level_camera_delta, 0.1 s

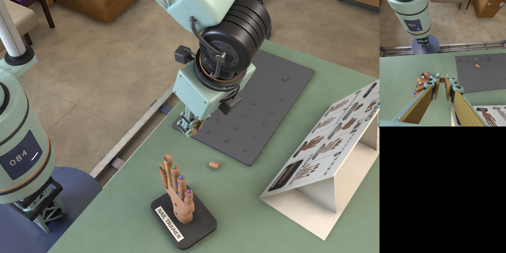R -27 697 572, -23 94 26, 73 -2 69, 16. Base. Camera 968, -4 78 63, 100 5 0

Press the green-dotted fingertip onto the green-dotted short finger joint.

R476495449499511501492 B500500500
